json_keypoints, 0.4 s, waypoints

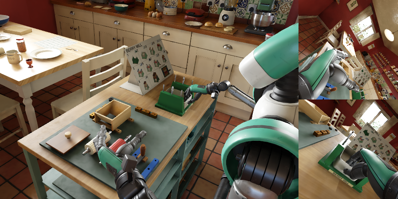R 472 -405 52, 38 4 -92, 92 11 38, 0, tips 15 38 125, 21 53 126, 4 52 124, -13 50 122, -27 55 109. L 410 280 321, 31 -95 8, -95 -30 12, 96, tips 15 12 123, 21 -106 124, 4 -106 125, -13 -107 122, -28 -104 102. Base. Camera 103 676 738, 42 -74 -52, -85 -52 5
{"right": {"points": [426.1, -410.7, 163.3, 462.6, -406.6, 48.7, 480.9, -404.3, 56.3], "thumb": [15.4, 37.8, 124.7], "index": [21.5, 52.9, 125.8], "middle": [4.2, 52.2, 123.9], "ring": [-13.0, 50.3, 122.1], "little": [-27.4, 55.2, 108.7]}, "left": {"points": [372.2, 393.4, 311.7, 354.8, 262.2, 327.5, 464.5, 297.3, 314.1], "thumb": [15.0, 12.0, 123.1], "index": [21.1, -105.6, 124.2], "middle": [4.0, -106.2, 125.3], "ring": [-12.6, -106.9, 121.5], "little": [-28.1, -104.4, 102.2]}, "base": [0.0, 0.0, 0.000]}

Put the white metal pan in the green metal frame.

{"right": {"points": [425.5, -410.6, 163.0, 459.7, -406.9, 47.3, 483.3, -403.9, 57.2], "thumb": [15.5, 34.2, 125.0], "index": [21.4, 56.2, 126.1], "middle": [3.7, 56.1, 124.1], "ring": [-13.2, 54.3, 122.1], "little": [-27.3, 58.4, 108.7]}, "left": {"points": [372.2, 393.3, 311.7, 354.8, 262.2, 327.6, 464.6, 297.3, 314.1]}, "base": [-0.2, 0.1, 0.000]}
